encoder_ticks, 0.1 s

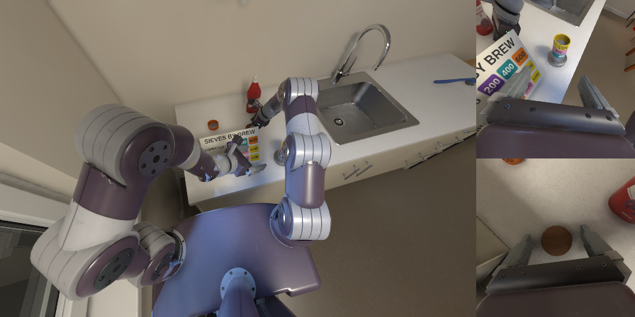R joints 13 57 9 78 52 35 68, 592 -206 26, 28 40 -87, 83 -56 1, 94. L joints -41 0 44 120 148 43 11, 319 -142 172, 33 -76 -56, -91 -41 2, 94. Torso joints 787. Camera 8 -15 736, 49 -10 -87, -21 -98 0
2193,2696,2148,2940,2636,2450,2824,94,1581,2050,2552,3412,3735,2533,2171,94,787

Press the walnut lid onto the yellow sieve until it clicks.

2195,2698,2149,2937,2642,2456,2819,54,1581,2051,2552,3412,3735,2533,2171,94,787
